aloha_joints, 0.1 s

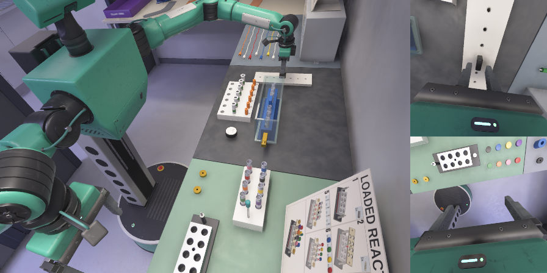R joints 10 95 18 119 -71 112 -147, 381 -479 321, 0 0 -100, 0 -100 0, 110. L joints 91 57 -101 72 -86 80 14, 665 501 72, 0 -1 -100, 1 100 -1, 30. Torso joints 630. Base. Camera 680 -546 748, -30 61 -74, 95 28 -15
[1.593, 0.997, -1.767, 1.258, -1.499, 1.404, 0.247, 0.27, 0.182, 1.664, 0.316, 2.071, -1.232, 1.952, -2.569, 1.00, 0.630, 0.000, 0.000, 0.000]

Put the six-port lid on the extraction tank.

[1.589, 0.996, -1.767, 1.257, -1.499, 1.400, 0.246, 0.27, 0.181, 1.664, 0.316, 2.071, -1.231, 1.952, -2.569, 1.00, 0.630, 0.000, 0.000, 0.000]
